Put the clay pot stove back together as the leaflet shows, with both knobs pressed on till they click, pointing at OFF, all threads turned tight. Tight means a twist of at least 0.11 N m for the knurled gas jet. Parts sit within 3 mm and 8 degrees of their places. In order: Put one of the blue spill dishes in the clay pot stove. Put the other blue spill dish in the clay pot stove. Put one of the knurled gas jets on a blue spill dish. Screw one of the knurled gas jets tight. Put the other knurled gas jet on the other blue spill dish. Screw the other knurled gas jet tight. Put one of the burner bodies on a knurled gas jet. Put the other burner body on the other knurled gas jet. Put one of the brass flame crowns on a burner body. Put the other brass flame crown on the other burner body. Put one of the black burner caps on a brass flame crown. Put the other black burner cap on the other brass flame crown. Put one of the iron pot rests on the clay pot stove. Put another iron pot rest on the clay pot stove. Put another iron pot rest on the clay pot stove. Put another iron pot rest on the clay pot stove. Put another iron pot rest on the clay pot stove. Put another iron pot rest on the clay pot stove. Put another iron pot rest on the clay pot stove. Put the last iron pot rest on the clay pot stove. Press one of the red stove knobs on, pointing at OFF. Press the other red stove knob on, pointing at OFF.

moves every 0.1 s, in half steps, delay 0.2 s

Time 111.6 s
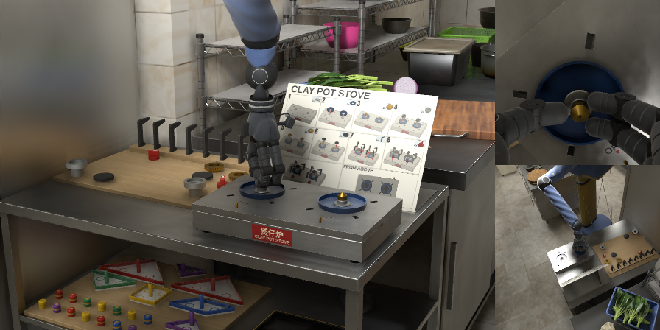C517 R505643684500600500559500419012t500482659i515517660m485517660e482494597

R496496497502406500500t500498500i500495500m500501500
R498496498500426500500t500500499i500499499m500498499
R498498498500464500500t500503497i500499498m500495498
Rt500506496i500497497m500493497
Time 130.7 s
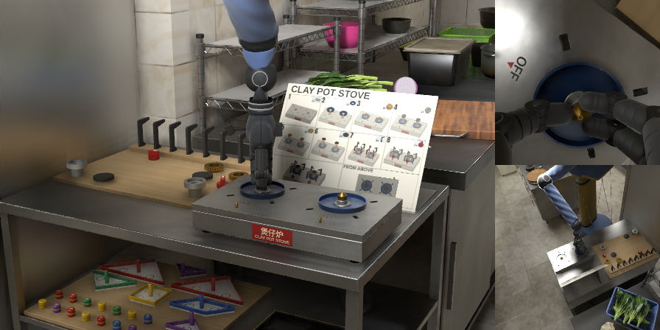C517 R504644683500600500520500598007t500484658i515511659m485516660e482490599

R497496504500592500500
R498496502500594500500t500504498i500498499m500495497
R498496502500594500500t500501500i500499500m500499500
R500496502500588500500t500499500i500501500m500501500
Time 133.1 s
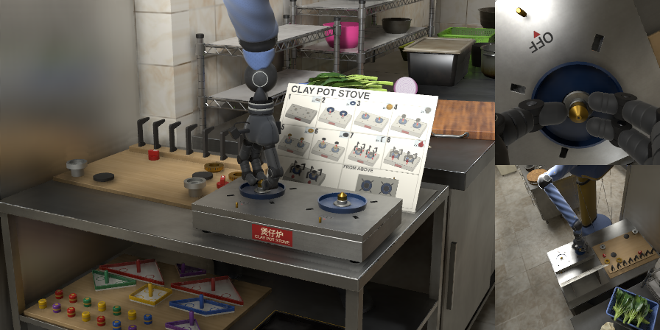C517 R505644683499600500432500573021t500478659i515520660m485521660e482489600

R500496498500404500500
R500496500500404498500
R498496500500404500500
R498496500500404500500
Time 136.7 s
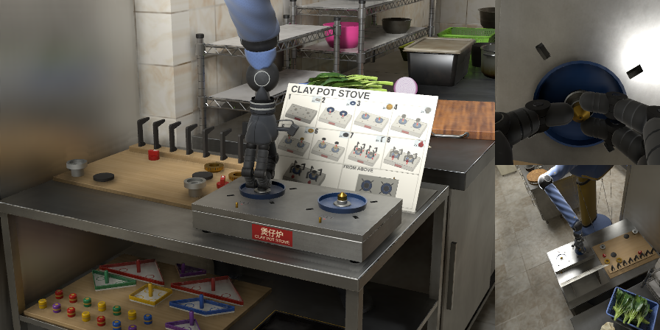C517 R506644684500600500448500415006t500484658i515511659m485515661e482488601

R496496497500566500500
R496496497500560500500
R496496497500560500500e502518498
R496496497500562500500
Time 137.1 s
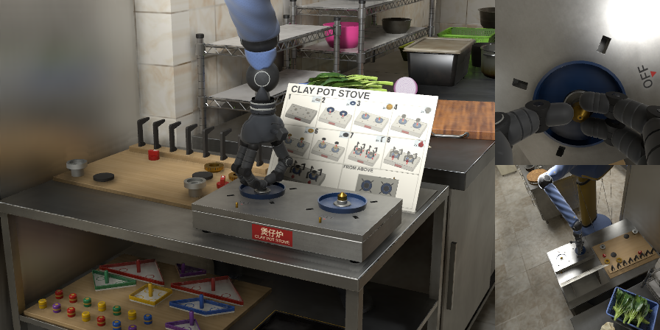C517 R506644683500600500410500457006t500484658i515511659m485514661e482488601

R496496497500566500500
R494496499500564500500
R494496499500562500500
R496496499500560500500
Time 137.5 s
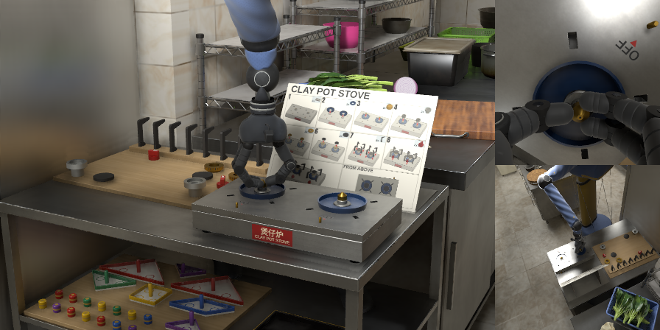C517 R506644683500600500400500501006t500484658i515511659m485514661e482489600

R496496499500560500500
R496496499500560500500
R496496499500562500500
R496496499500562500500t500511494i500496498m500487492
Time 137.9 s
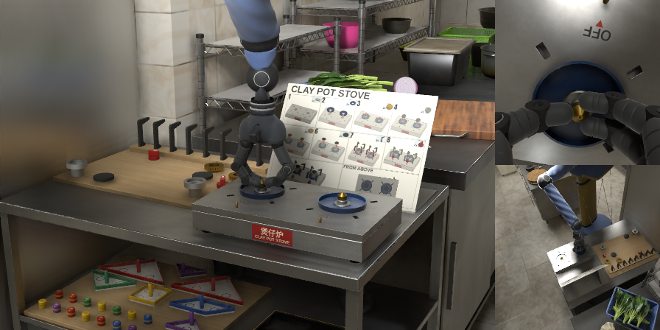C517 R505644683500600500411500546006t500484658i515510659m485514661e482489600

R496496499500558500500
R496498499500542500500
R498496500500482500500
hold
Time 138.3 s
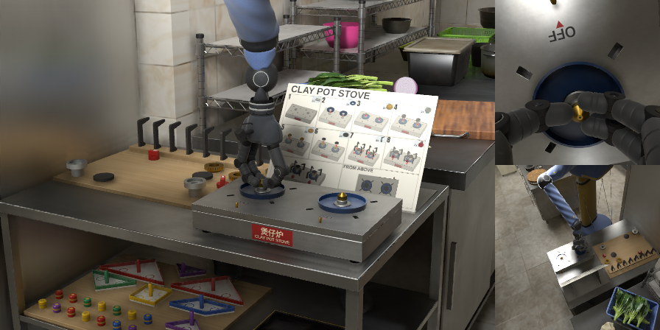C517 R505644683500600501440499580005t500484658i515508658m485516661e482489599

hold
hold
hold
R496498501500512500500
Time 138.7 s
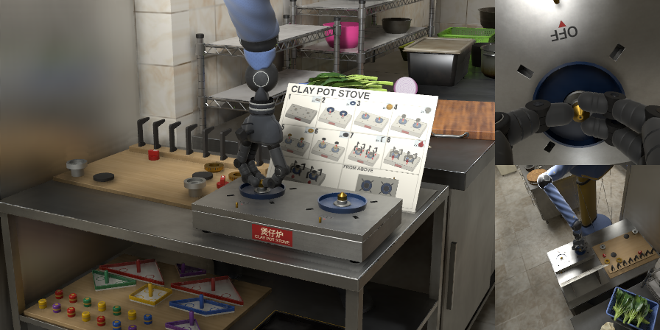C517 R505644683500600501430500571005t500485658i515510659m485515661e482488600

R496498501498524500500
R496498501498530500500
R496500501500528500500t500510495i500498500m500485491
R496500501500518500500m500484490
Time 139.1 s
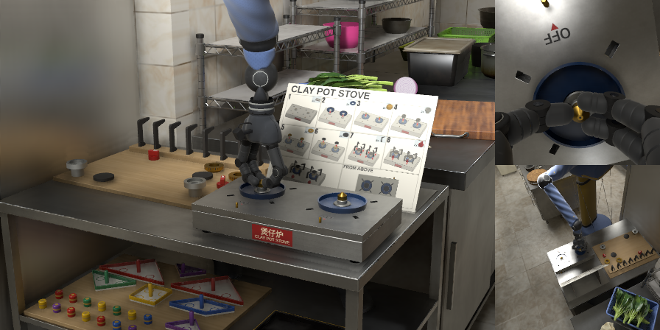C517 R505644683500600500441500581005t500484658i515508658m485516661e482489600

hold
hold
R498500502500484500500
R498500502500472500500t500508496i500500501m500488493
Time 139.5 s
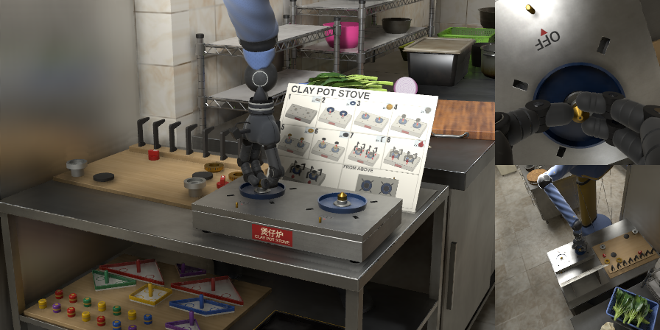C517 R505644683500600500447500585005t500484658i515508658m485516661e482489600

R496498501500480500500t500503499i500499500m500496498
Rt500499500i500500499m500501500
Rt500498500i500502500m500503500
Rt500497500i500503500m500505500
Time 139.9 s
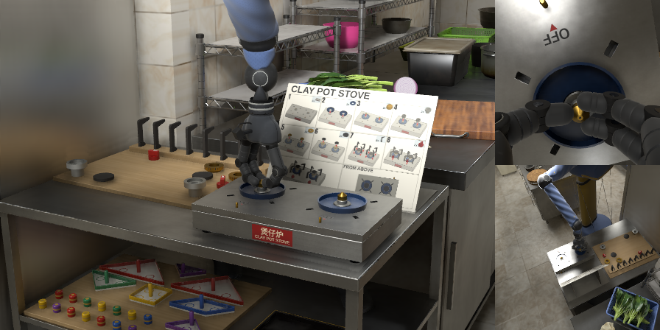C517 R505644683500600499438501578007t500483658i515509658m485515661e482489600

R496498501t500496500i500505500m500506500
R496498501502496500500t500491501i500515502m500511500
Rt500491501i500517503m500511500
Ri500512502m500504500
R498496498500500500500t500500501i500503501m500499500
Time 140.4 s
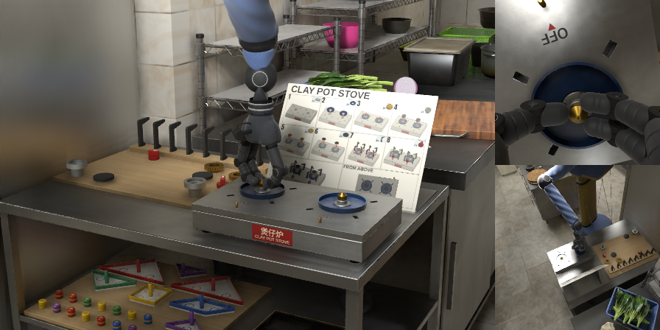C517 R505644683500600500437500577025t500475658i515520659m485524660e482489600

Rt500502500
Rt500503500i500498500
hold
hold
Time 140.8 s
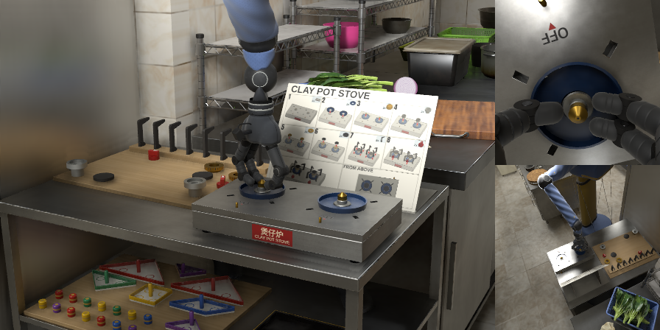C517 R505644683500600500437500577026t500475659i515524660m485523660e482489600

R498478500
R498460500
R496454499500498500500
R489460502500494500500
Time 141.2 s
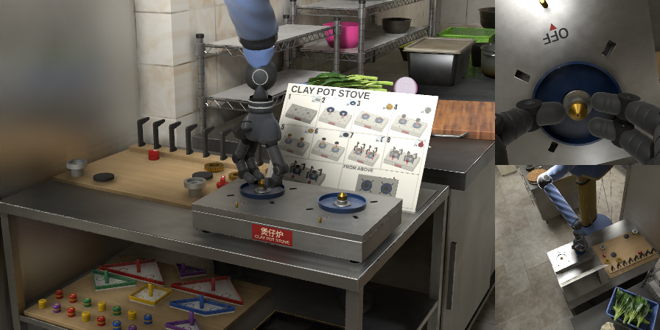C517 R505639683500600500436500577025t500475659i515523660m485523660e482487599

R479458515500478500500
R467456527500462500500
R465456529500458500500
R470460526500462500500
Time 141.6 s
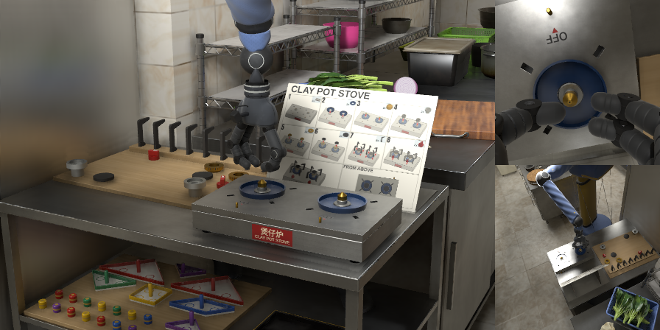C517 R500631687500600500422500563025t500475659i515523660m485523660e482484597

R477468519498474500500
R482476511498486502500
R489488504500494502500
R496494501
